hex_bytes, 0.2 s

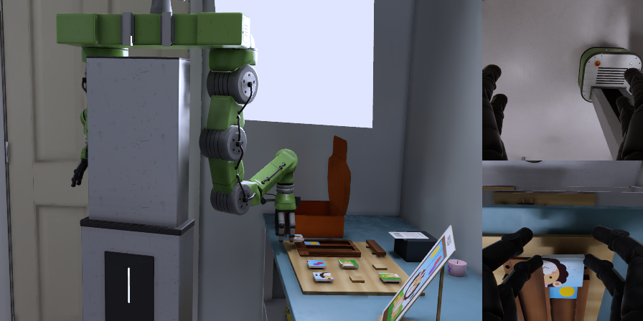R 164 501 1707, 3 100 -1, -7 1 100, 63, tips 18 -39 147, 18 39 147, -18 32 148, -18 -31 149. L -535 373 1864, 0 100 0, 97 0 -23, 126, tips 18 74 147, 18 -74 147, -18 -74 147, -18 74 147. Base. Camera 560, 0 14 99, 100 -3 0

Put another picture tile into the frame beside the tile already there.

81980784A7FB7EB83D825800800800800800800800800800800800800800800800800800800000800800800800800800800800800800800800800800800
